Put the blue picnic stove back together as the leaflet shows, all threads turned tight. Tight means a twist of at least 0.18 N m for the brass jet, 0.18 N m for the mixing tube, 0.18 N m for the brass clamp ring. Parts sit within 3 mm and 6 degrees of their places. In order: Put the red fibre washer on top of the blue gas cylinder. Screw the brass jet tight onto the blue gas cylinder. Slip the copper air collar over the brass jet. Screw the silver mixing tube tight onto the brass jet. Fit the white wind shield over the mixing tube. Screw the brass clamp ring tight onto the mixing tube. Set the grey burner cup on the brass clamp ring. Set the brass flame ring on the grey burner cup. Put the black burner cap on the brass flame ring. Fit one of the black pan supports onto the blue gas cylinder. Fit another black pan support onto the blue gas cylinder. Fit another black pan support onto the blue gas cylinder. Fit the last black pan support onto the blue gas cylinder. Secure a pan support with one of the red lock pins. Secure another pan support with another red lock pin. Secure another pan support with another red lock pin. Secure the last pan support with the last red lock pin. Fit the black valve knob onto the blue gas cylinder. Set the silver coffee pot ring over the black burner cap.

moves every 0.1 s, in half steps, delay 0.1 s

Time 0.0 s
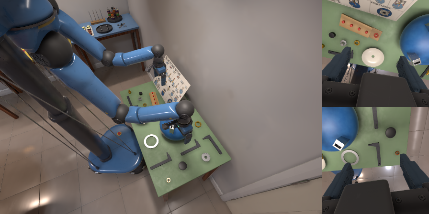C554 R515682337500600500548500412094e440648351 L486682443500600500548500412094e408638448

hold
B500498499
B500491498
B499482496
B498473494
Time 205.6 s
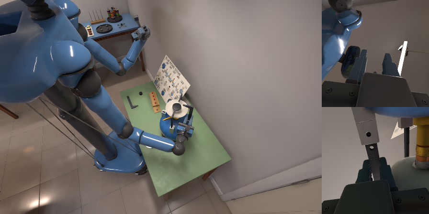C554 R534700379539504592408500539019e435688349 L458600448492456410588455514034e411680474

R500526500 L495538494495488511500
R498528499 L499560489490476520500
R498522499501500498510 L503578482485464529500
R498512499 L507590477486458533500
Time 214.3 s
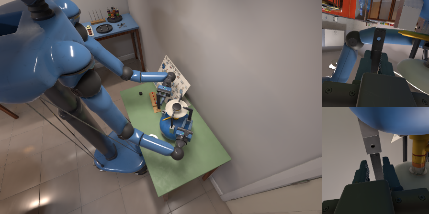C554 R532707374539503592408500539029e436688348 L483696401462519409592500461020e426673454

hold
L510500493
L521502485
L528504481
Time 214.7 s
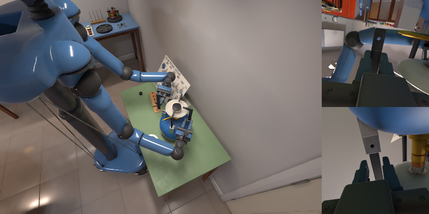C554 R532706374539503592408500539029e436688348 L484696401462519409592500462020e427673454

L531504480
L526502481
L518502487
L510504495
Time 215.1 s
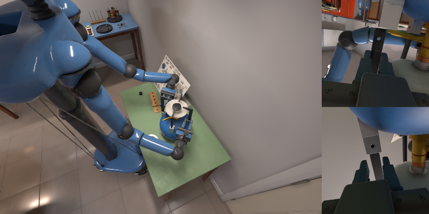C554 R532707374539503592408500539029e436688348 L490697396462519409592500462020e435667452

L502508499
L500512500
L500510500
L500504500
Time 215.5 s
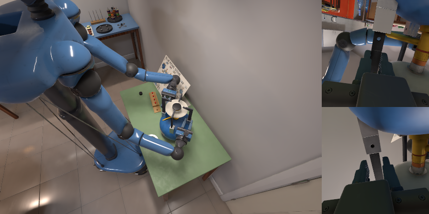C554 R532706374539503592408500539029e436688348 L492699396462519409592500462020e437664452

hold
hold
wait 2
L498514501
L498526501
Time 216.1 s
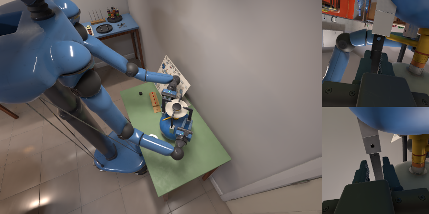C554 R532706374539503592408500539029e436688348 L492700395462519409592500462020e438664452

L500528500
L500524500500500500510
L500512500
hold
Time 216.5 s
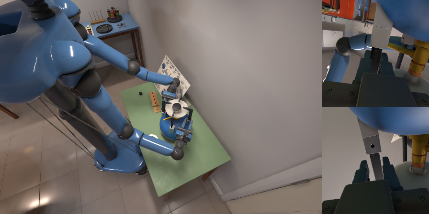C554 R532707374539503592408500539029e436688348 L492706396463519409592500462020e442660452

hold
L500502500
hold
R501496498 L501498502
